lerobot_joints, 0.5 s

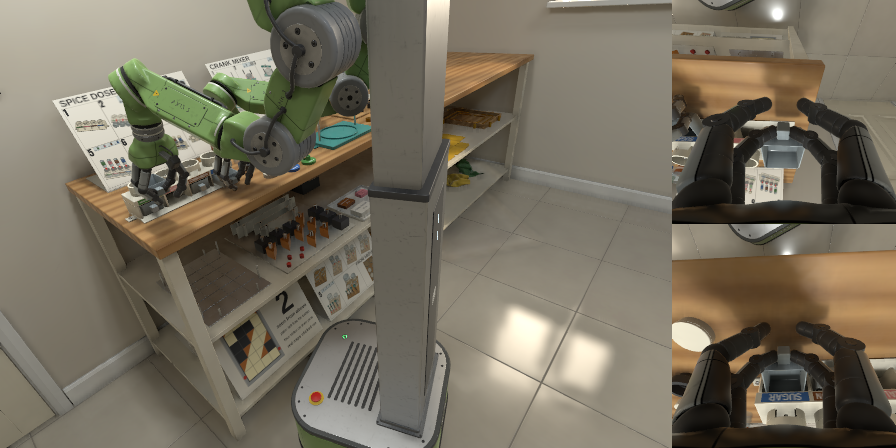R joints -27 -26 42 87 133 120 96, 397 -66 880, 15 -5 -99, 36 93 0, 27, tips 18 -22 147, 18 21 147, -18 13 144, -18 -14 145. L joints -2 -38 57 94 47 -123 -64, 421 165 961, 24 -9 -97, 33 94 0, 27, tips 19 21 146, 18 -21 147, -18 -14 145, -18 13 145. Torso joints 809. Base. Camera -269 740 1333, 36 -77 -53, -93 -36 -9
{"right_j1.pos": -27.3, "right_j2.pos": -25.7, "right_j3.pos": 42.4, "right_j4.pos": 86.7, "right_j5.pos": 132.5, "right_j6.pos": 120.1, "right_j7.pos": 96.2, "right_grip.pos": 21, "right_thumb_x.pos": 18.4, "right_thumb_y.pos": -21.7, "right_thumb_z.pos": 146.8, "right_index_x.pos": 18.4, "right_index_y.pos": 21.0, "right_index_z.pos": 146.6, "right_middle_x.pos": -18.4, "right_middle_y.pos": 12.8, "right_middle_z.pos": 144.4, "right_ring_x.pos": -18.4, "right_ring_y.pos": -14.0, "right_ring_z.pos": 144.8, "left_j1.pos": -2.1, "left_j2.pos": -38.1, "left_j3.pos": 57.1, "left_j4.pos": 94.3, "left_j5.pos": 47.1, "left_j6.pos": -122.8, "left_j7.pos": -63.6, "left_grip.pos": 21, "left_thumb_x.pos": 18.7, "left_thumb_y.pos": 21.3, "left_thumb_z.pos": 146.1, "left_index_x.pos": 18.4, "left_index_y.pos": -21.5, "left_index_z.pos": 146.8, "left_middle_x.pos": -18.4, "left_middle_y.pos": -13.8, "left_middle_z.pos": 145.0, "left_ring_x.pos": -18.4, "left_ring_y.pos": 13.0, "left_ring_z.pos": 144.5, "t1.pos": 809.1, "forward.pos": 0.0, "left.pos": 0.0, "turn_left.pos": 0.0}

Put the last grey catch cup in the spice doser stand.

{"right_j1.pos": -21.3, "right_j2.pos": -18.8, "right_j3.pos": 40.9, "right_j4.pos": 81.0, "right_j5.pos": 134.2, "right_j6.pos": 117.6, "right_j7.pos": 91.9, "right_grip.pos": 21, "right_thumb_x.pos": 18.4, "right_thumb_y.pos": -21.6, "right_thumb_z.pos": 146.8, "right_index_x.pos": 18.4, "right_index_y.pos": 21.5, "right_index_z.pos": 147.1, "right_middle_x.pos": -18.4, "right_middle_y.pos": -2.4, "right_middle_z.pos": 137.8, "right_ring_x.pos": -18.4, "right_ring_y.pos": 1.2, "right_ring_z.pos": 138.6, "left_j1.pos": -2.1, "left_j2.pos": -38.2, "left_j3.pos": 57.1, "left_j4.pos": 94.5, "left_j5.pos": 47.1, "left_j6.pos": -122.8, "left_j7.pos": -63.6, "left_grip.pos": 21, "left_thumb_x.pos": 18.8, "left_thumb_y.pos": 21.4, "left_thumb_z.pos": 146.1, "left_index_x.pos": 18.4, "left_index_y.pos": -21.6, "left_index_z.pos": 146.0, "left_middle_x.pos": -18.4, "left_middle_y.pos": 2.1, "left_middle_z.pos": 138.1, "left_ring_x.pos": -18.4, "left_ring_y.pos": -2.6, "left_ring_z.pos": 137.6, "t1.pos": 809.1, "forward.pos": 0.0, "left.pos": -0.1, "turn_left.pos": 0.0}
